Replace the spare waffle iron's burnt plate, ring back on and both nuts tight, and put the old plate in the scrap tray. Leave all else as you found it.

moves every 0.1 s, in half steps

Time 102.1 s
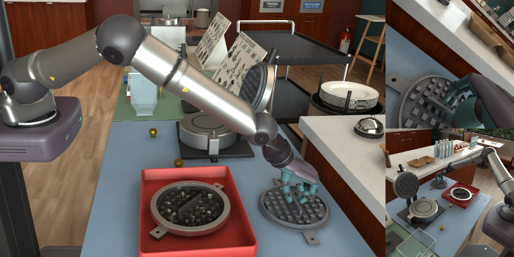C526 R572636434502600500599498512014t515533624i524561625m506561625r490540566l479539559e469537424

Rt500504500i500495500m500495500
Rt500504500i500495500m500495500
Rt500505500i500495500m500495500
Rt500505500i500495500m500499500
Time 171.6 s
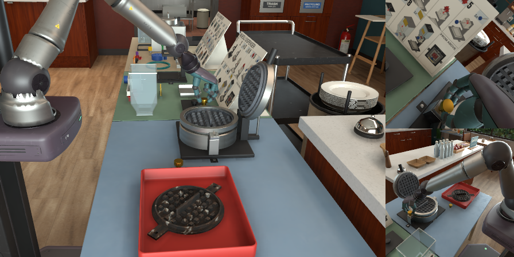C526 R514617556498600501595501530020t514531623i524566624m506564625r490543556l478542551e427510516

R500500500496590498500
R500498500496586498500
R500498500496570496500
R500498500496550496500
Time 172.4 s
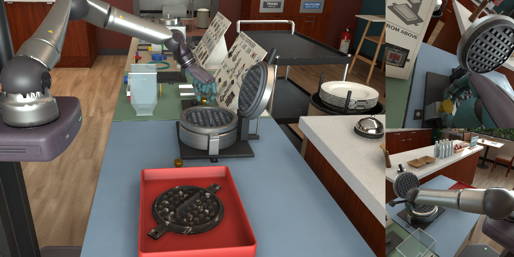C526 R514617556500600501593500464020t513530624i524565624m506564625r490543556l478542551e406535541

R500500498496530500500
R500500498498530500500
R500498498502490500500t507518495
hold
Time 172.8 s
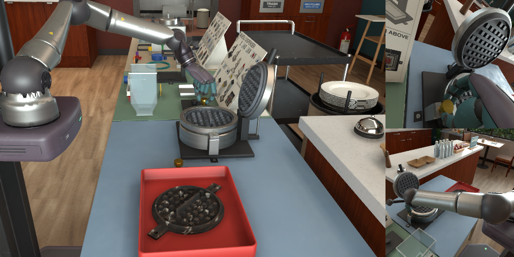C526 R514617556500600502590500457020t513530624i524565624m506564625r490543556l478542551e406539543

R498498498500482500500
hold
hold
R500498500498488500500t503509498i499497500m500496499
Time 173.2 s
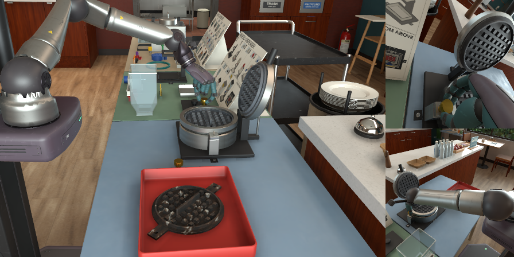C526 R514617556500600502592500461020t515530624i524566624m506564625r490543556l478542551e406536541

R500496500498478500500t500499500i500499500m500499500
R500496498498478500500t500498500i500502500m500502500
Rt500496500i500504500m500504500
R498498500t500493500i500508500m500509500r500499502l500499501
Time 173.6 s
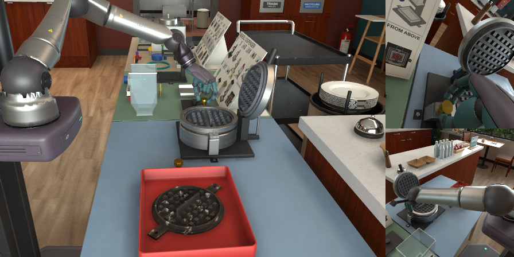C526 R514617556500600501595500470026t515526624i524568625m506566625r490543556l478542551e407533540

Rt500492500i500505500r500496503l501497503
Rt500495500r500499505l500499504
Rt500499500i500500501m501501500r500499504l501499503
Rr499501505l501500506
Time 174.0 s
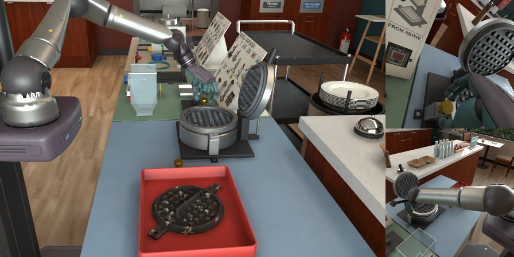C526 R514617556500600501596500471038t515520624i524573625m506573625r490541561l478540555e407533540

Rr500499505
R496498498
Ri500501500r500500502l500500501
Rr500500501
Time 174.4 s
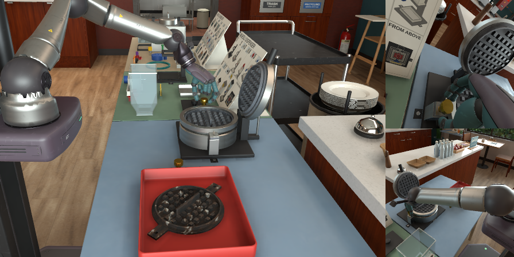C526 R514617556500600501596500471038t515520624i524574626m507573625r490540566l479539559e407533540

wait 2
R498474498500498500500
R497452490500496500500
R488448453500490500500
R476464410500486500500
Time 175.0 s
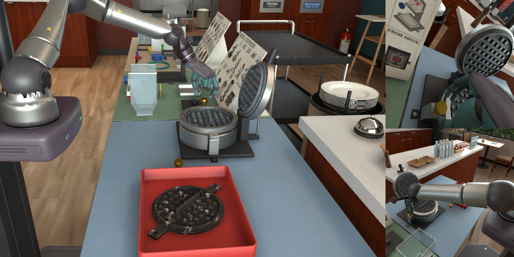C526 R514612555500600501596500472038t515520624i524574626m507573625r490540566l479539559e405528537

R468480376500484500500
R465490361500484500500
R465496357500484500500
R462498355498482500500
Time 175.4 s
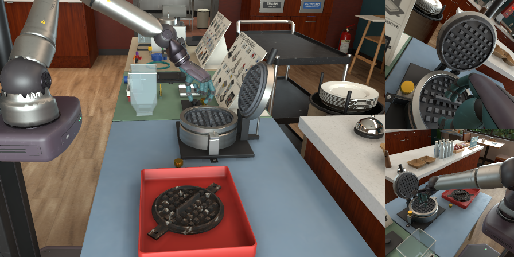C526 R508608531500600501599500483038t515520624i524574626m507573625r490540566l479539559e405511525

R462498355498482500500
R462496355498482500500
R462496355500482500500
R463498361500484500500
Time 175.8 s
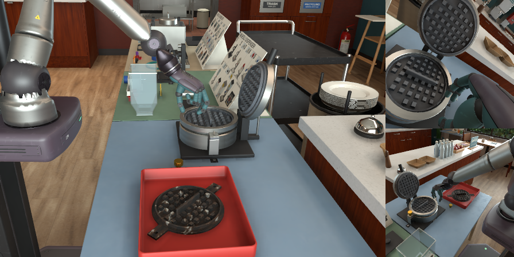C526 R502608505500600500600500494038t515520624i524574626m507573625r490540566l479539559e411496503

R469506384500486500500
R478512414498488500500
R484518433498490500500
R485520441498490500500
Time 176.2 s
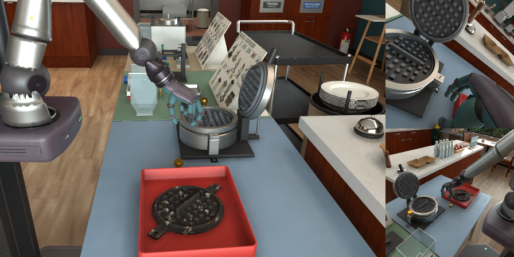C526 R498610488500600499600500502038t515520624i524574626m507573625r490540566l479539559e416489483

R485528443500490500500
R489544451500490498500
R490560459500490500500e571516447
R491568471500488500500e581524462
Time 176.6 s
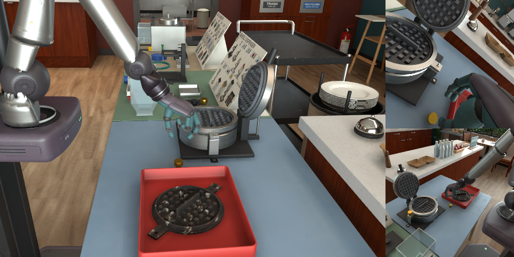C526 R496617479500600498600500509038t515520624i524574626m507573625r490540566l479539559e425489471

R492566483502490500500e578528475
R495556490502492500500
R498536496
hold
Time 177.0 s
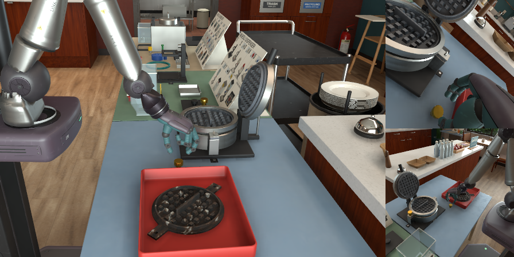C526 R496627477500600499599500514038t515520624i524574626m507573625r490540566l479539559e437494468

hold
hold
R496514496
R495528494
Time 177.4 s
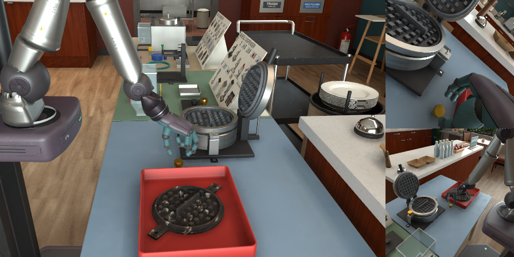C526 R495629477500600499599500514038t515520624i524574626m507573625r490540566l479539559e439494468

R493536495502502500500
R496534496
R496530498
R498526498
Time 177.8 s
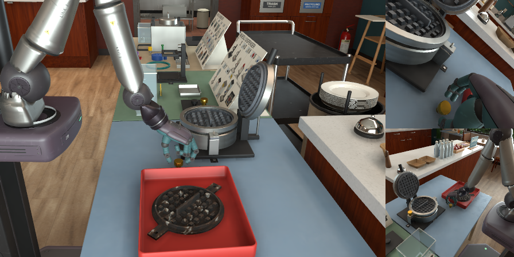C526 R495636477500600500599500513038t515520624i524574626m507573625r490540566l479539559e445499469

R498516498
hold
hold
Rt500505500i500494500m500495500
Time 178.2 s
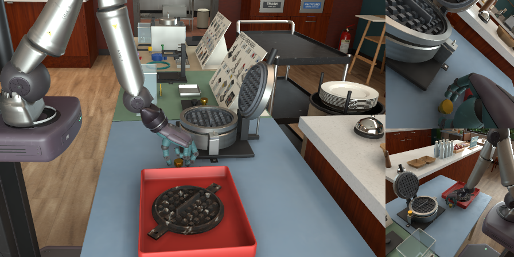C526 R495637477500600500599500513038t515520624i524574626m507573625r490540566l479539559e448500469

hold
Rt500505500i500494500m500495500
Rt500504500i500493500m500495500
Rt500504500i500494500m500495500
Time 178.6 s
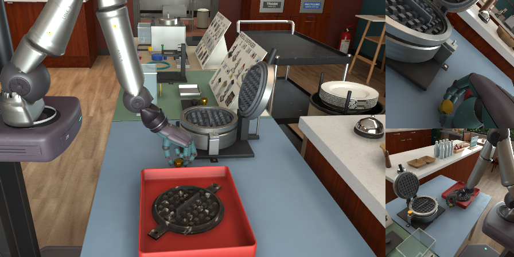C526 R495637477500600500599500513025t515526624i524565626m507566625r490540566l479539559e448500469

Rt500504500m500495500
Rt500499500i500499499m500495500
Rt501505499i499495499m500498499
R498500498t501513497i499492498m499496498r500500498l500500498
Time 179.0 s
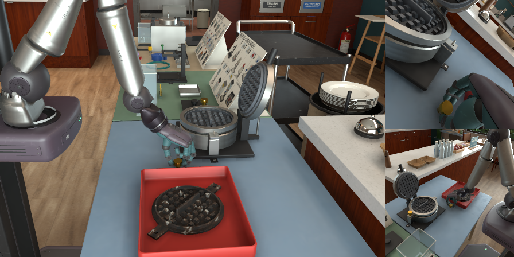C526 R495637477500600500599500513023t515526625i524563626m507563625r490540566l479539559e448500469

Rt501517496i499491498m499496498r500500497
Rm500495498l501500497
Rt502516496i498490497m500494498r500500497
Rr500500497l501501498
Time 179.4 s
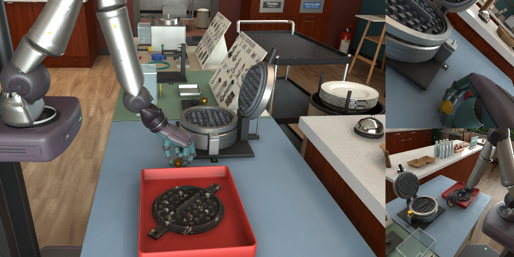C526 R495637477500600500599500513021t514528624i524563626m506562625r490540562l479539556e448500469

Rr500500497l500500498
hold
Rm500495498r500500497l500500498
hold
hold
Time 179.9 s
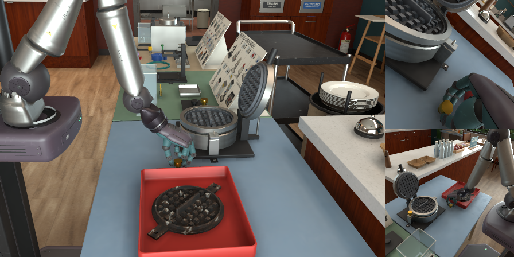C526 R495637477500600500599500513020t514528625i524563626m506562625r491540558l479540553e448500469

R498474500t503515496r499501498l500501498
R498444500500498500500
R500404500500494500500
R502378500500492500500r500502499l500501499
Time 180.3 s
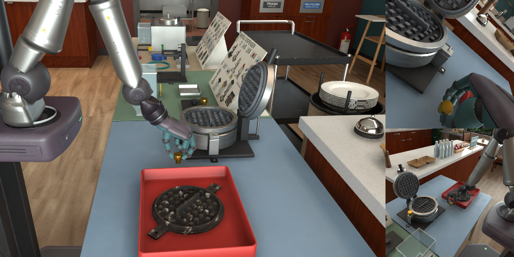C526 R495629477500600500599500515021t515528625i524563626m506562625r490541557l478541552e439495467

R519372514500490500500t502517495i498489497m500494498
R543386530500488500500t503519494i498488496m500493497
R575424555500482500500t503521494i498487496m500492497
R599462573500476500500r500501500
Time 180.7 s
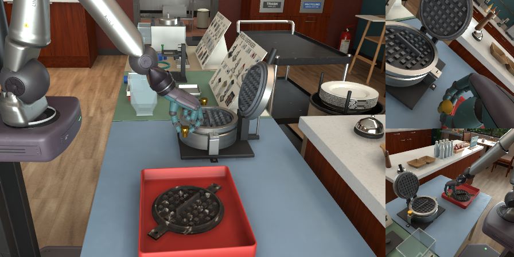C526 R501610482500600500598500522020t515528624i524563626m506562625r490542556l478542551e423488461

R606490583500464500500
R602502577500456500500
R575512555502462498500
R547520534504474498500
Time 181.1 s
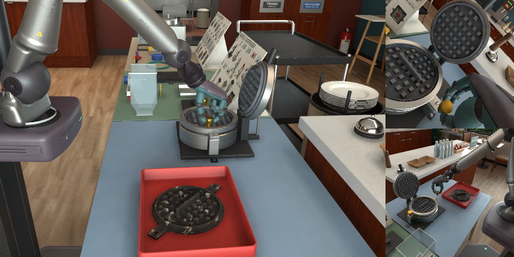C526 R519609495499600499590501543020t515528624i525563626m506562625r490543556l478542551e439495454

R520518516502486498500
hold
hold
R498500498
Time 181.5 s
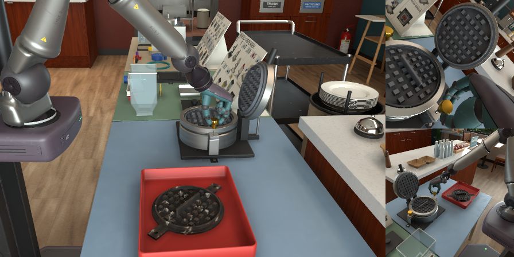C526 R522612498500600499587500549020t515528624i525563626m506562625r490543556l478542551e444498451

R498500498
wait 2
R498500498
R498504498502500500500
R498506498
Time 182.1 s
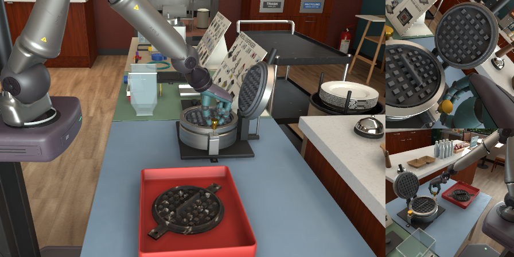C526 R522612497500600500587500549020t515528624i525563626m506562625r490543556l478542551e444498451

R498508498
R498508498
R498510498
R498510498
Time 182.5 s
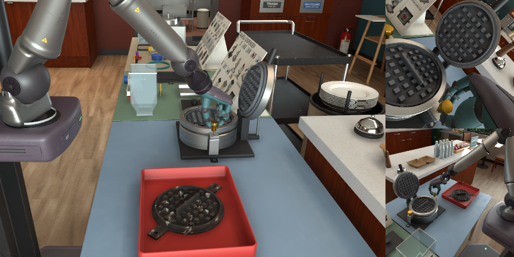C526 R522614497500600500587500549020t515528624i525563626m506562625r490543556l478542551e445499451

R498510498
R498510498
R498510498
hold
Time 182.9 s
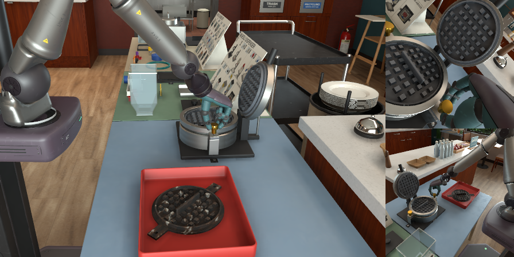C526 R522616497500600500587500549020t515528624i525563626m506562625r490543556l478542551e447500451

R498504498t503521493i497486495
R498498498
hold
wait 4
R496500500500518502500
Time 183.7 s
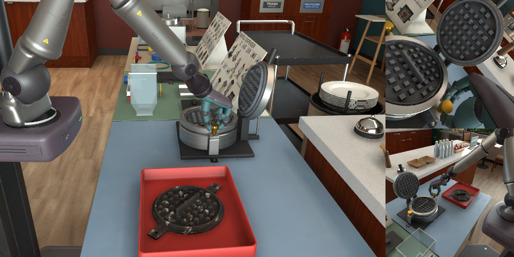C526 R522616497500600500587500549020t515528624i524563626m506562625r490543556l478542551e447500451

R496500500500536502500
R496500500498548502500
R496500500498552500500
R496500498500554500500
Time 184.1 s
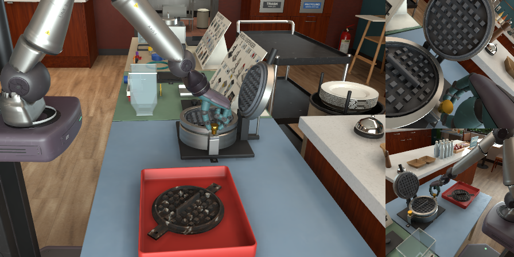C526 R522616497499600500596501526020t514528624i524563626m506562625r490543556l478542551e442497470

R496500498500556500500
R496500498498560500500t506520494e457520643
R496500500498564500500
R496500500498566500500e461536622
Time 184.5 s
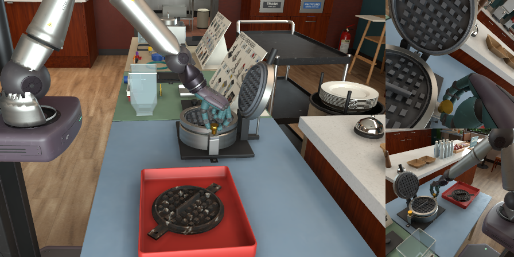C526 R522616497499600501600501491020t515528624i524563626m506562625r490543556l478542551e435499494

R496500500498582500500
R496500500498604500500
R496500500498622500500e480590628
R496500502498632500500
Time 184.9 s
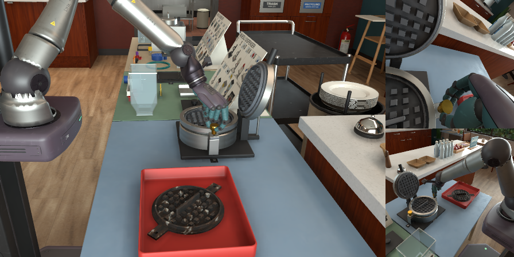C526 R521616497499600501579501438020t516528624i524563626m506562625r490543556l478542551e429510516

R498500502498634500500
R498500502498636500500
R498500502498636500500
R498502502498634502500t503519494i498487496m500494497
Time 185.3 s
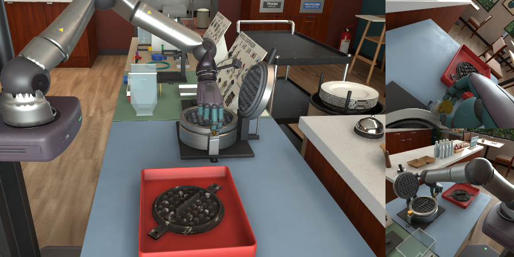C526 R521616497500600501519501402020t515528624i524563626m506562625r490543556l478542551e436526526

R498502502500606502500t501509498i499494499m500497499
R498502500500566502500t500499500i500501500m500501500
R498500500502500502500t501497500i500503500m500502500
R498502498502438500500t501495500i500504500m500504500
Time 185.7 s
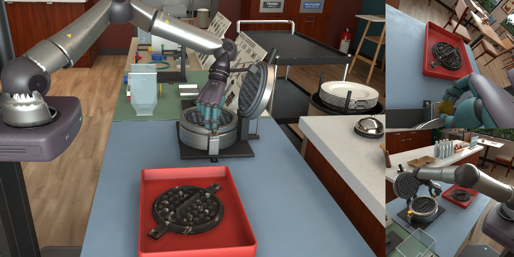C526 R521616498500600500465500406024t514526624i525565626m506564625r490543556l478542551e445534525

R498500498502394500500t501494500i499508499m500508500r500499502l500499501
R498498498500374500500t500497500i499506499m500508500r500500504l501498505
R498498498500368500500i499503499m500504500r500499505l500499504
R498498496500368498500t500501500r500499503l500499503
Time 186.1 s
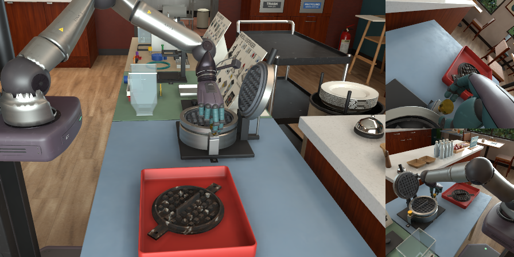C526 R521616498499600501532501405036t515522624i524572625m507572625r490542560l478540555e433522525

R496498498500368498500i500499500m500499500r500497504l501498503
R496498496500368498500l501498503
R496498498500380498500r500499503
R498498498502400498500r500500502
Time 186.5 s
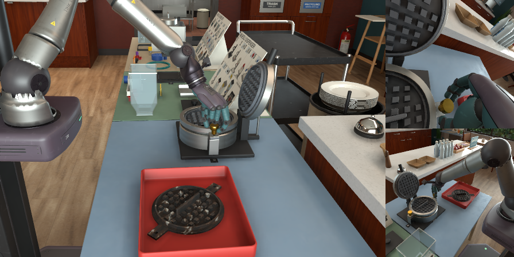C526 R521617497498600500590501456034t515523624i524571625m507571625r490540564l479538558e430506510

R498498498502414498500r500500502l500501501
R500496498502424498500r500500502
R500496498502434498500l500501501
R500494498502442498500
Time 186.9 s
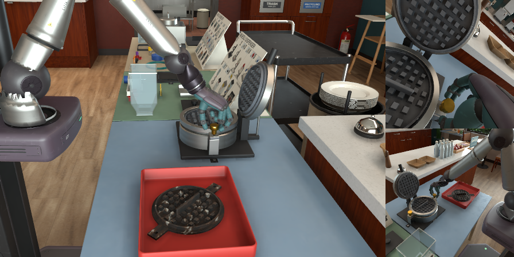C526 R521617497499600500600501498034t515523624i524571625m507571625r490540566l479539559e437498488

R500496498502446498500
R500496498502446500500
R502496498502446500500e538514348
R502494496502444500500
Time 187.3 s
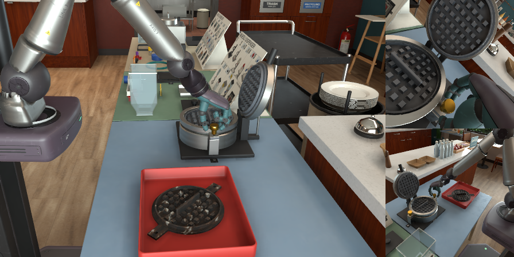C526 R521617497499600499594501535034t515523624i524571625m507571625r490540566l479539559e444497463

R500496496502442500500e534542344
R500494498504440500500
R500496498504438500500e533570352
R500496500502418500500
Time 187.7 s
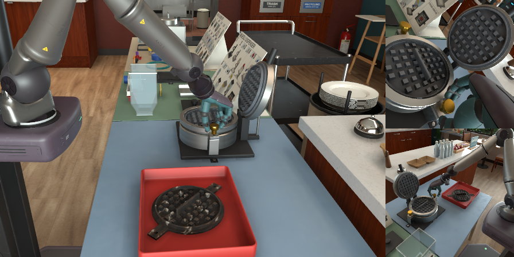C526 R521617497499600499575501566034t515523624i524571625m507571625r490540566l479539559e450506437

R502496500502394500500
R504494498504378500500
R503496494504370500500
R500498496504368500500
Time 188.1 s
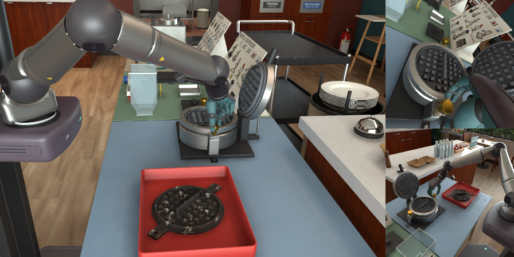C526 R522616497500600499516501599034t515523624i524571625m507571625r490540566l479539559e460531415

R498500500502368500500
R498502502500368500500
R496502504500372500500t500505500i500496500m500495500
R496502504500402502500
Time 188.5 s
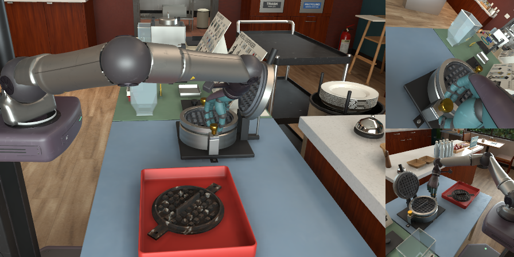C526 R522616497501600501441500581032t515524624i524570625m507570625r490540566l479539559e473548423

R496500504498440502500t500505500i500496500m500495500
R496500500498472500500t500505500i500501500m500501500
R496500500498490500500t500504500i500501500
Rt500502500
